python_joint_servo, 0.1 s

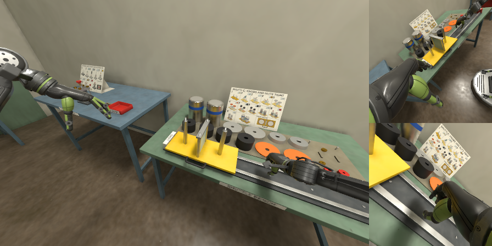R joints 88 79 -115 109 27 -43 80, 494 -422 80, 18 -6 -98, 95 -24 19, 23, tips 15 20 124, 15 73 125, 6 43 74, -10 40 66, -21 39 59. L joints 85 59 -46 76 108 -101 -20, 474 335 374, -19 -15 -97, -64 77 0, 96, tips 15 12 123, 21 -106 124, 4 -106 125, -13 -107 122, -28 -104 102. Torso joints 395. Base. Head 0 34. Camera 110 0 617, 82 0 -57, 0 -100 0
right.servo_j([1.541, 1.372, -1.999, 1.904, 0.465, -0.744, 1.400])
right.gripper.move(0.023)
right.move_thumb(0.015, 0.020, 0.124)
right.move_index(0.015, 0.073, 0.125)
right.move_middle(0.006, 0.043, 0.074)
right.move_ring(-0.010, 0.040, 0.066)
right.move_little(-0.021, 0.039, 0.059)
left.servo_j([1.489, 1.022, -0.807, 1.326, 1.883, -1.768, -0.348])
left.gripper.move(0.096)
left.move_thumb(0.015, 0.012, 0.123)
left.move_index(0.021, -0.106, 0.124)
left.move_middle(0.004, -0.106, 0.125)
left.move_ring(-0.013, -0.107, 0.122)
left.move_little(-0.028, -0.104, 0.102)
torso.move(0.395)
base.move(0.000, 0.000, 0.000)
head.move(0.001, 0.600)

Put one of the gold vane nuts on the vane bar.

right.servo_j([1.575, 1.415, -2.017, 1.733, 0.733, -0.566, 1.067])
right.gripper.move(0.026)
right.move_thumb(0.015, 0.018, 0.124)
right.move_index(0.015, 0.075, 0.125)
right.move_ring(-0.010, 0.041, 0.066)
left.servo_j([1.489, 1.021, -0.808, 1.325, 1.882, -1.769, -0.349])
head.move(0.003, 0.600)
